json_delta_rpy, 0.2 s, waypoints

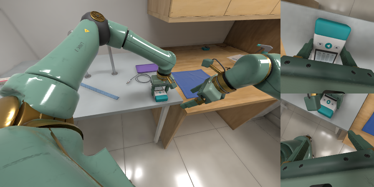R 556 102 112, -3 52 -85, 100 6 0, 110. L 580 266 17, 4 6 -100, -80 61 1, 70. Camera 197 57 421, 52 49 -70, 69 -72 0

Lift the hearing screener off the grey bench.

{"right": {"position": {"x": -0.8, "y": 0.2, "z": 0.3}, "grip": 0.91}, "left": {"position": {"x": -0.1, "y": -0.6, "z": -0.7}, "grip": 0.89}}
